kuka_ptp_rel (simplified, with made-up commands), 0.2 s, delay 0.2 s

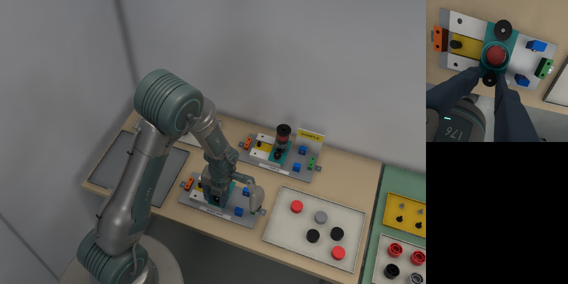R joints 8 29 132 0 19 162, 417 -55 67, -1 0 -100, 17 -99 0, 34. Torso joints 249. Base. Camera -148 -421 1261, 50 35 -79, 55 -84 -2

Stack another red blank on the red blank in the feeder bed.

PTP_REL {A1 2.40, A2 0.17, A3 -3.05, A4 -1.16, A5 2.62, A6 -2.83}
GRIP(50.5)
